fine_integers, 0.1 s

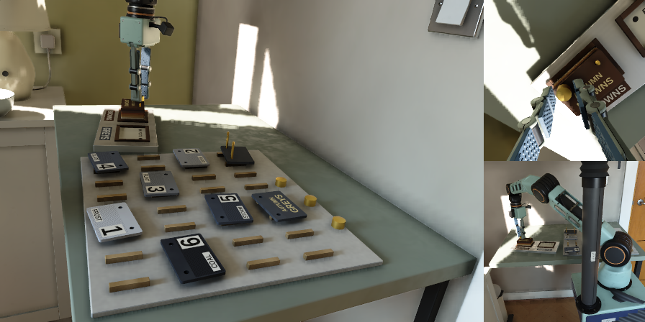R 507 417 75, 0 0 -100, -70 -71 0, 29. Base. Camera 195 -588 319, 50 78 -37, 86 -50 11
50729,41725,7496,-29012,11948,-21,2877,0,0,0

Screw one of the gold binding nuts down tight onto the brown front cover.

50741,41743,7547,-31084,4133,16,2880,-1,1,0
